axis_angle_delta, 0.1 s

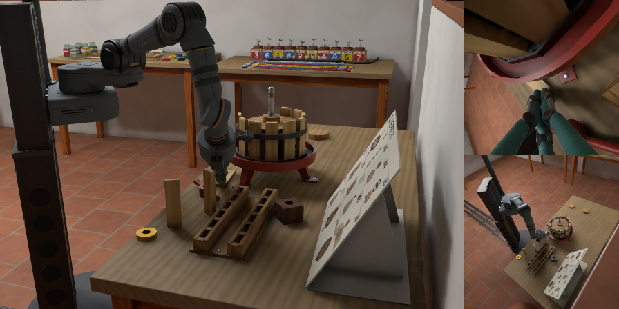R 412 -264 27, 21 55 -81, 68 -68 -28, 2. Base. Camera 13 -1556 556, 30 90 -32, 95 -33 -2

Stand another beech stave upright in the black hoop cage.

position: -0.6 2.2 -0.5; rotation: 0.03 0.04 -1.00 5.0; gripper: 0.0
base: 0.0 0.0 0.0
